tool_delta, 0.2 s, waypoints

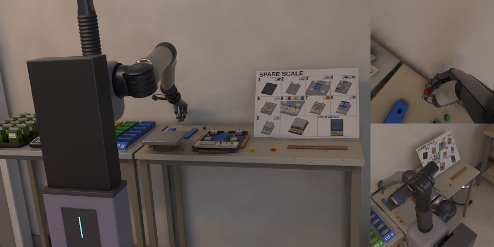R -64 503 2027, 0 100 0, 54 0 84, 8, tips 13 28 104, 20 49 105, 5 50 105, -8 34 50. Base. Camera 550, -2 25 97, 100 8 0

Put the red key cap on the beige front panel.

R442462486500500500492t501510497i499495498m500495498r500501498 B500501500
